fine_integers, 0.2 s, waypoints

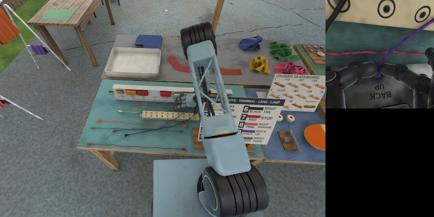R 724 -19 879, 38 19 -90, -5 98 19, 5, tips 0 -17 158, 30 95 176, 0 11 161, -30 95 176. Base. Head -2 57. Camera 9 201 1908, 55 -2 -83, -3 -100 0
72405,-1944,87891,-232,27306,2739,460,0,-1683,15781,3034,9465,17636,0,1107,16058,-3034,9475,17621,0,0,0,-273,9880

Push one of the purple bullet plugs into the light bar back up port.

72410,-1770,87822,-888,27330,2874,0,0,-1133,15530,3034,9397,17619,0,307,15608,-3034,9370,17615,-12,0,2,-289,9874
